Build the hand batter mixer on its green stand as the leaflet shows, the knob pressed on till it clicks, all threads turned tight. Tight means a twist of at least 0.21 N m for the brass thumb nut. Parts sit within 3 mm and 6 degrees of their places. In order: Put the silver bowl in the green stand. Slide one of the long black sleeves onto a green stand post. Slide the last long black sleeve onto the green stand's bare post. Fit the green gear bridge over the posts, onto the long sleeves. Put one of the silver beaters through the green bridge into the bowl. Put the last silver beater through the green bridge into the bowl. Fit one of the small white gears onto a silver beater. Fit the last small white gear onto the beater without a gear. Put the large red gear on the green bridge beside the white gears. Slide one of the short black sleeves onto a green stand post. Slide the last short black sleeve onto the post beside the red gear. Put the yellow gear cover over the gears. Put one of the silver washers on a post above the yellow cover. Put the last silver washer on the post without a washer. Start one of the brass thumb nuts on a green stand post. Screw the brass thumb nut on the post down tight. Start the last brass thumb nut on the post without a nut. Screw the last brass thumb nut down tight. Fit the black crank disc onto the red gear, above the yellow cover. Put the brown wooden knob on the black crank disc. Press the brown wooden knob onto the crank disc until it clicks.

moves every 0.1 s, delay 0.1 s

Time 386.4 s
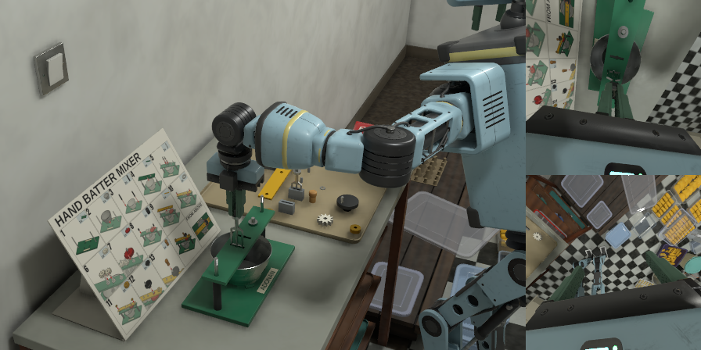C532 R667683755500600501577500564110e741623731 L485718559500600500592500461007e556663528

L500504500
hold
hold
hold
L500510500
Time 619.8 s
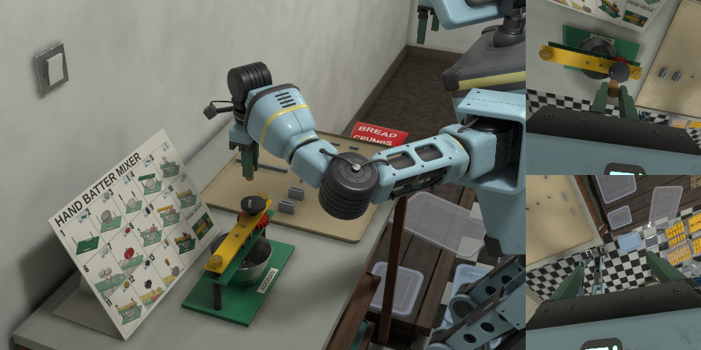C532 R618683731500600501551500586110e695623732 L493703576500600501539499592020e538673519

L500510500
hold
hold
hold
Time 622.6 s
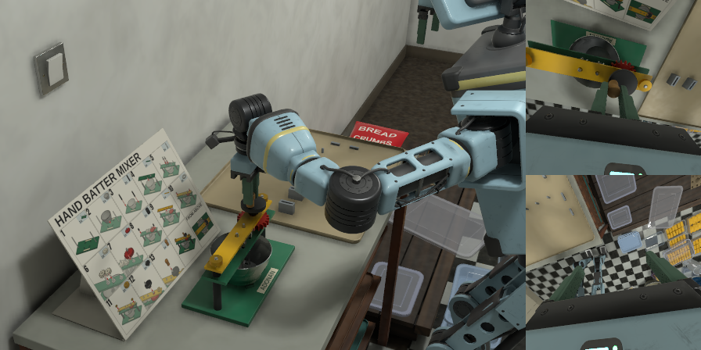C532 R618683731500600501551500586110e695623732 L493720576500600500538500593020e540679516

L501505500
L501507500
L500508500
hold
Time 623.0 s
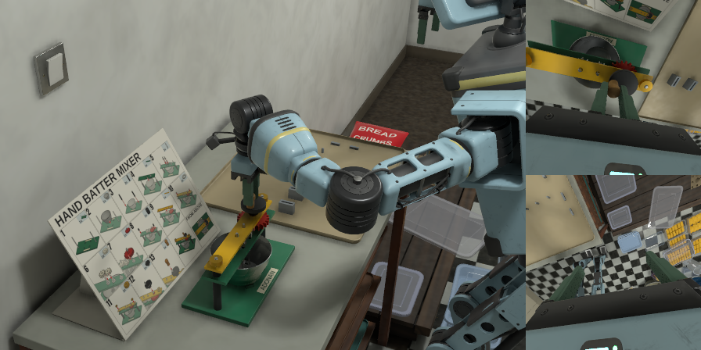C532 R618683731500600501551500586110e695623732 L493721575499600501538500593020e541679516

hold
L501505501
L501503502
L501502501
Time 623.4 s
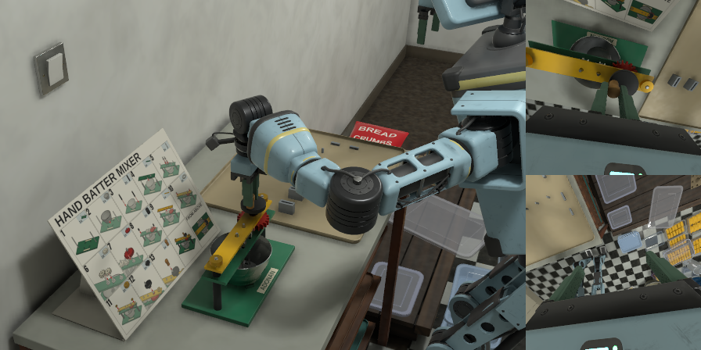C532 R618683731500600501551500586110e695623732 L493721575499600500538500593020e541679516

L501501501
hold
hold
hold
L500503501
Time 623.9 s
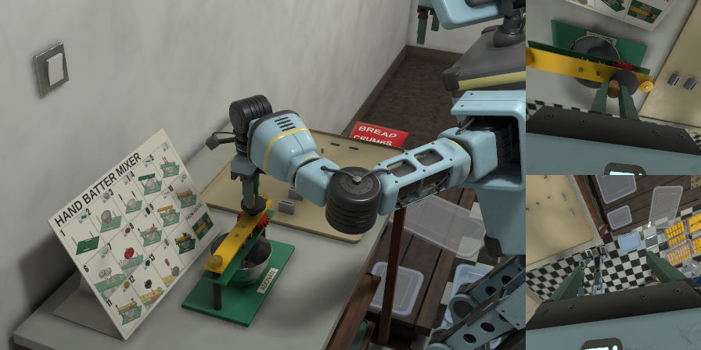C532 R618683731500600501551500586110e695623732 L493721575499600500538500593020e540679516

L500506501
L501508501
L501510501
L501512501
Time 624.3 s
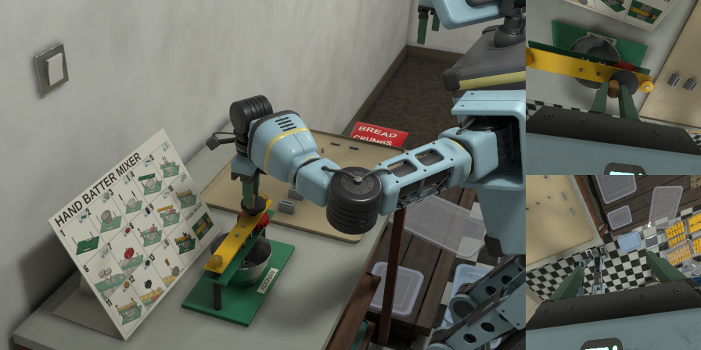C532 R618683731500600501551500586110e695623732 L493721575499600500538500593020e541679515

L501513501
L501512502
hold
hold
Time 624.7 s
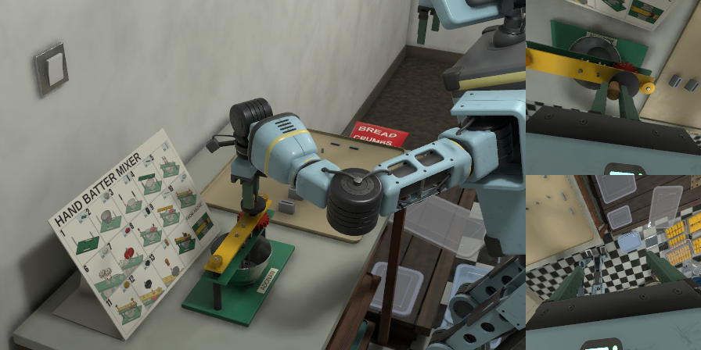C532 R618683731500600501551500586110e695623732 L493722575499600500538500593021e541679515

hold
L501505501
L501502501500501499512
L501501502
L500500501
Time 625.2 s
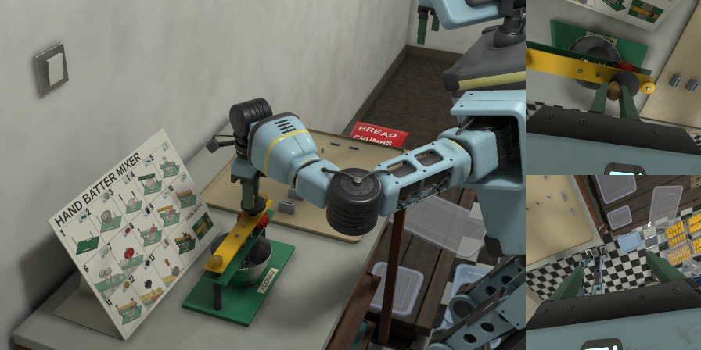C532 R618683731500600501551500586110e695623732 L493723575499600500538500592028e541680515

hold
L500498500
L500492500
L500485500
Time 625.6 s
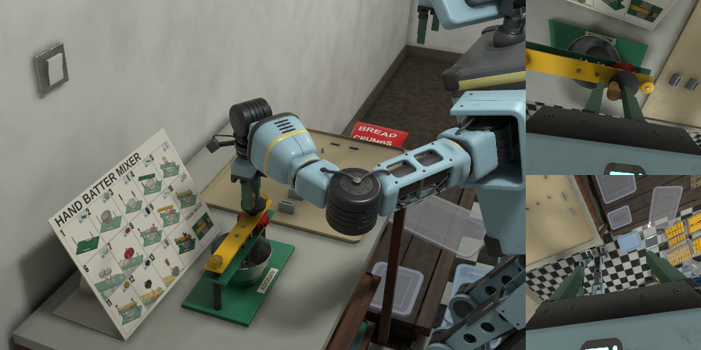C532 R618683731500600501551500586110e695623732 L493723576500600500539500592032e541680516

L500484500
L499486501
L499492501
hold
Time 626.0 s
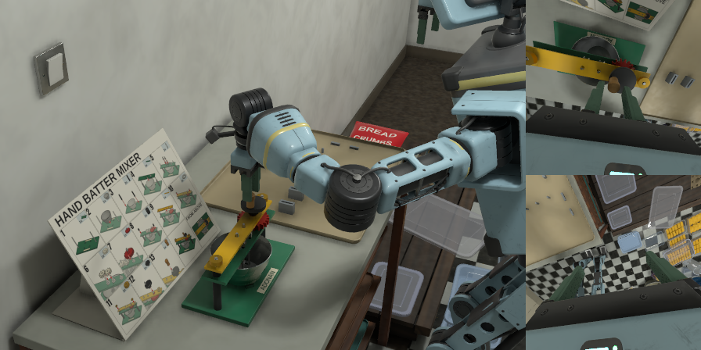C532 R618683731500600501551500586110e695623732 L493716576499600500538500592032e540678516

hold
L500501500500500500468
hold
hold
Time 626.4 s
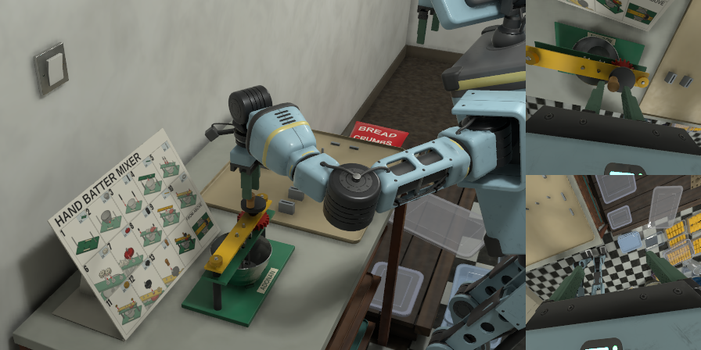C532 R618683731500600501551500586110e695623732 L493716576500600500538500592024e540678517

hold
hold
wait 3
L500504500
L500508499
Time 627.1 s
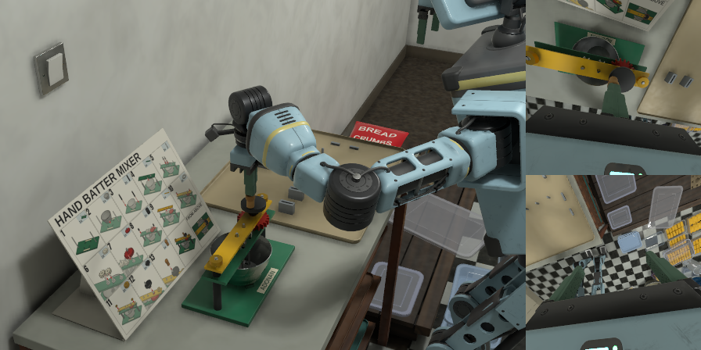C532 R618683731500600501551500586110e695623732 L493716576500600500539500592000e540678517

L500510499499499500500
L500513500
L500513501
hold
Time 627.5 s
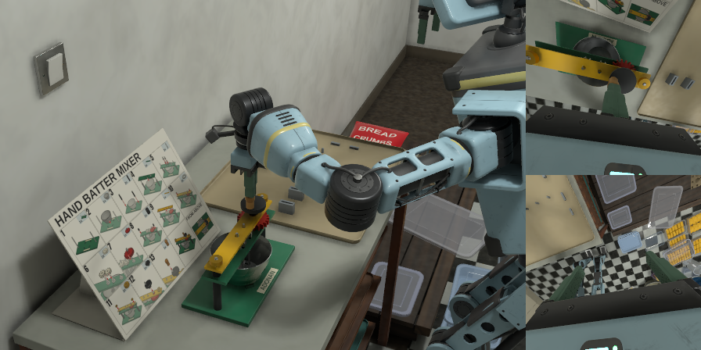C532 R618683731500600501551500586110e695623732 L493717575499600500537501593000e540678516

hold
hold
L501500501e499496501
L504486501499500498540
L517470498500500499540
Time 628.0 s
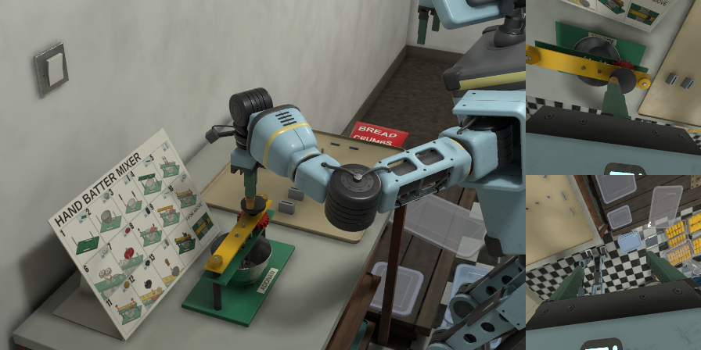C532 R618683731500600501551500586110e695623732 L493717576499600500538501593000e540678516

L532461496500500500540
L537467494500500501540
L532478495500500500540
L521488497500500499529
